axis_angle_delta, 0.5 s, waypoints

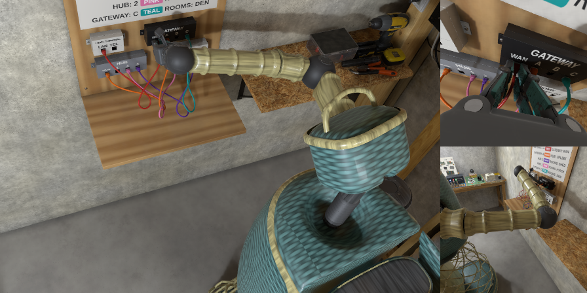R 874 54 1141, 82 -8 -57, -10 -100 0, 12. Base. Camera -175 522 2260, 45 -35 -82, -46 -88 12

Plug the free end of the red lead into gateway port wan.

position: 0.3 0.0 -0.7; rotation: -0.08 -1.00 -0.01 23.2; gripper: 0.0
base: 0.0 0.0 0.0
